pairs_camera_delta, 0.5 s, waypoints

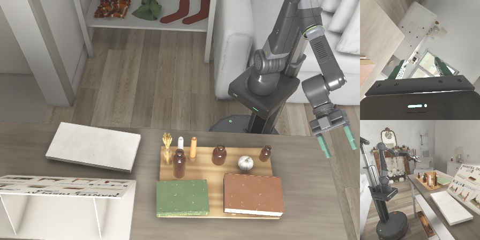R 520 97 1098, 27 92 -27, 65 -38 -65, 76. Base. Camera 1204, 2 -58 -81

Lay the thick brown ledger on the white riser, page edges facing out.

position x=+8 y=+54 z=-40 rotation rx=-12.1 ry=+15.4 rz=+7.2
